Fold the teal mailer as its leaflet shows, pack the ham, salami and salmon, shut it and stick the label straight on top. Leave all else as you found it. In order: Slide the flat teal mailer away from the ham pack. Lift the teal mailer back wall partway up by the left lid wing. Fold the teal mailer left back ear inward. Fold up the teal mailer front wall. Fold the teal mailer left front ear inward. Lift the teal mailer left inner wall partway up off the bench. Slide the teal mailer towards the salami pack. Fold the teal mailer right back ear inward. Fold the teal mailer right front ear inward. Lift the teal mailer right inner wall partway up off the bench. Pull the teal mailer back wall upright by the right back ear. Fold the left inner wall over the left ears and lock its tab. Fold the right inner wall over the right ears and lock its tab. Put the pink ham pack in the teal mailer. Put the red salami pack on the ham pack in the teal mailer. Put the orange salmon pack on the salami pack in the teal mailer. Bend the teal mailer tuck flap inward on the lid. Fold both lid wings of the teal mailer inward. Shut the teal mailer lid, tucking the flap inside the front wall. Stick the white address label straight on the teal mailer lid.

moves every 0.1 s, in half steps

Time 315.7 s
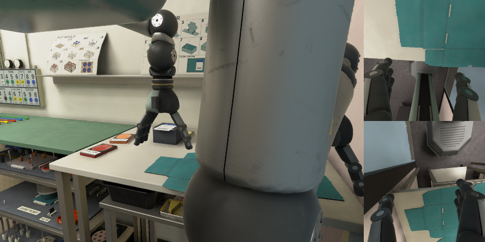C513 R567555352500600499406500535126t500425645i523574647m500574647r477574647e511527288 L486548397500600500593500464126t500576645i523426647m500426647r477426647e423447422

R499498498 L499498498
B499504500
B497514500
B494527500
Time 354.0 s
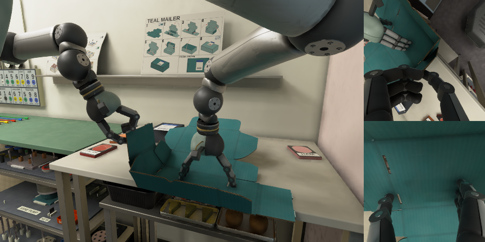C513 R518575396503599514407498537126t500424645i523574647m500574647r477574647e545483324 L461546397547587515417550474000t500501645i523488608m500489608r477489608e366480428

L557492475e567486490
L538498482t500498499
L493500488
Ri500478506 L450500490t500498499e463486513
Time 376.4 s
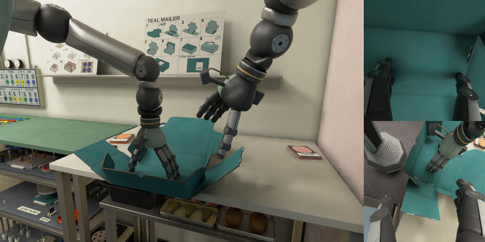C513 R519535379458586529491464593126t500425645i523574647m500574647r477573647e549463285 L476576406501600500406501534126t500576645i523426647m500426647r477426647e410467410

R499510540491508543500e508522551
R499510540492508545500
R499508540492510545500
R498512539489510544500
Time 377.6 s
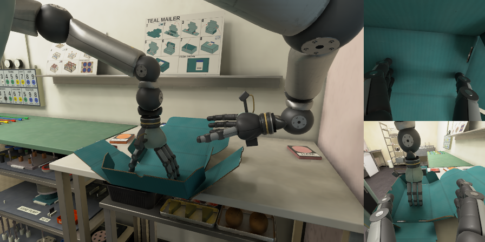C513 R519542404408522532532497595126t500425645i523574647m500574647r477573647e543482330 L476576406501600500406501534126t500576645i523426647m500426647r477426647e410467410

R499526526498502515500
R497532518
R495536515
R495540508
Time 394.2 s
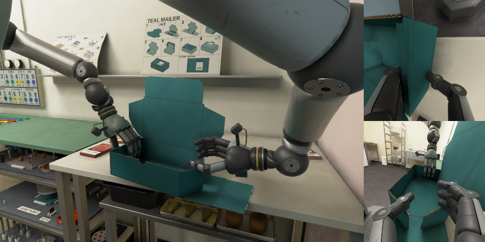C513 R510558392408512538534474590047t500470644i523535646m500535646r477536646e542495315 L455569422545588486422547540005t500511641i523489644m500489645r477488646e355469431

R485478495494498501500r500500501
R469478500506490487500t500494501i500501500m500502500r500500501
R453486500522482471500t500494500i500503500m500504500r500503500 Lt500484493i500508497m500511495r500513494
R444496501528476462500t500494500i500505500m500505500r500504500 L495496499i500510496m500512495r500514494
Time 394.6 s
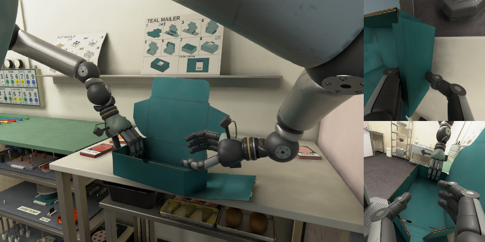C513 R503555392408523531521462590057t500462645i523537646m500537646r477537647e543493309 L456569422546588485422547540005t500510641i523487645m500488646r477488646e355469431

R444498503529476459500
R448498506529476459500
R449500505529476459500t500497500
R449502508531476458500
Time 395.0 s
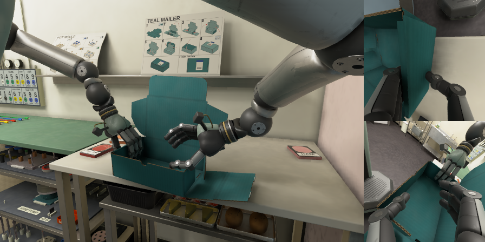C513 R492555393414546521489442581063t500459644i523540646m500540646r477540647e545489308 L456569422546588486422547540005t500510641i523488645m500488646r477488646e355469431

R447500509531476458500t500497501
R447496509530476461500
R447492509530476461500t500499500 L497498499499500498500
R445490510532476460500t500501500
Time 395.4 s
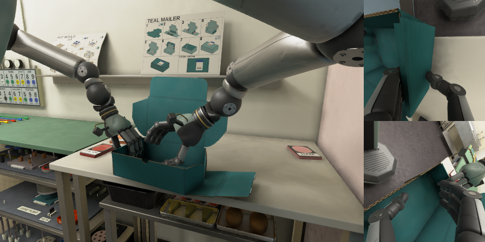C513 R482555396427566519456434561065t500457645i523540646m500540646r477540647e546486310 L456569422546588485422548540005t500510641i523488645m500488646r477488646e355469431

R445490510531476458500
R444492512529476459500
R445496517528478462500
R447506520520484474500e488510549
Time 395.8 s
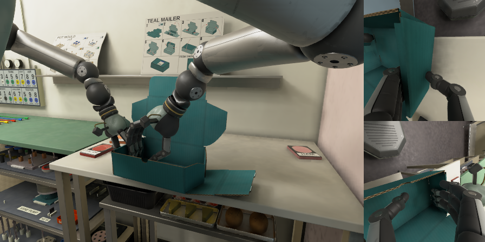C513 R470554399445580524429440538065t500458645i523540646m500540646r477540647e545486316 L456569422546588485422548540005t500510641i523488645m500488646r477488646e355469431

R446514519510492485500
R450518518503498493500
R458516516
R469512511
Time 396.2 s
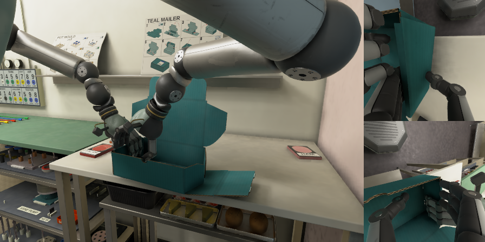C513 R461558403448582524426442535065t500458645i523540646m500540646r477538646e541490325 L456569423546588485422548540005t500510641i523488645m500488646r477488646e355469431

R482508509
R490504503r500502500
R496502500500500500500r500503500
hold
Rr500504501
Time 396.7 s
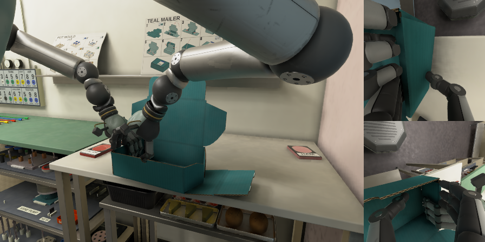C513 R459559404448582525426442534065t500458645i523540646m500540646r477538646e540492327 L456569423546587485422548540005t500510641i523488645m500488646r477488646e355470431

Rr500504501 Lt500487495r500513494
R501506502r500504501 Lt500492497i500507497m500509496r500511495
R503512505r500504500 Lt500494499i500505498m500507497r500509496
R504514507 L504498500501500502500t500496500i500503499m500506498r500508497
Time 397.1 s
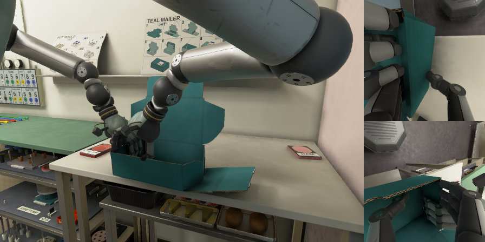C513 R459560404447581525426442534065t500458645i523540646m500540646r477541647e540492327 L456569423546587485422548540005t500511642i523488645m500488646r477488646e355470431

R505516509 L508498505502502503500t500497500i500502499m500505498r500507497
R504518507497502499500 L510498505504502502500t500498500i500501499m500504498r500506497
R503518505r500499501 L510498505504502502500r500505498
R503516505r500498501 Lt500498500i500501499m500503499
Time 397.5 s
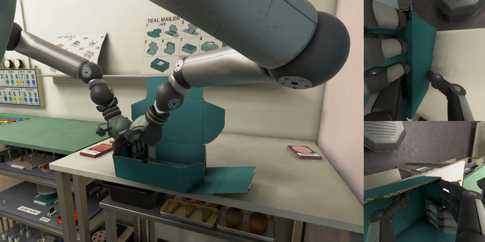C513 R461563406447581525426441534066t500458645i523541646m500542646r477544646e540493327 L457570425544589485421546541007t500513643i523488645m500488646r477488646e358469431

R505518504496502498500m500498501r500497501 L502494499t500497499i500500499m500502499r500504498
Rr500495501 L501494497t500495499i500502499m500504499r500505498
Ri500496501m500495501r500493500
Ri500495501m500493501r500492500 Li500501500
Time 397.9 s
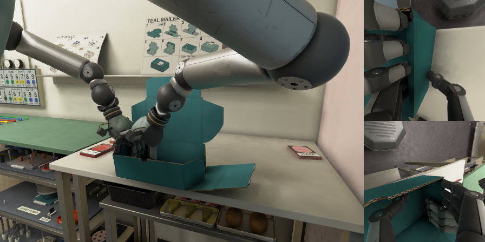C513 R461563407447581526427441534069t500458645i523544646m500544647r477546647e539494327 L457571426543589485421545541007t500514644i523489645m500489646r477489646e359470431

Ri500494501r500491500 Lm500503499
R502508499i500493500m500492500r500490500 Lt500496499m500502499r500504499
R501478497i500492500m500491500 Lt500499500m500501500r500501500
R508444498t500496500i500497500m500496500r500495500 Lt500501500i500500499m500499500r500500499
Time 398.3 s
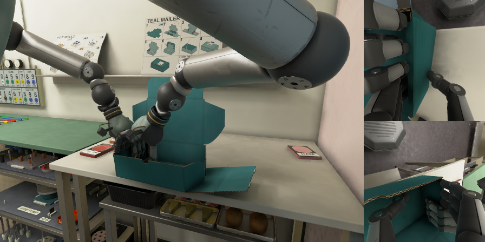C513 R461562406447581525426441534064t500458645i523539647m500539647r477540647e540493327 L458570425543589485421546541008t500514644i523488646m500488646r477488647e359469431

R536424497t500493500i500507500m500506500r500502500 Li500500499r500500499
R568428492t500490500i500513500m500513500r500512500 L498498497502500503500t500502500i500500499m500500499r500499499
R588440484t500488500i500514500m500515500r500517500 L501494495504500514500i500499500m500499500
R596456477496500500500t500488500i500513500m500514500r500516500 L505484497507502526500t500504500i500497500m500497500r500497500
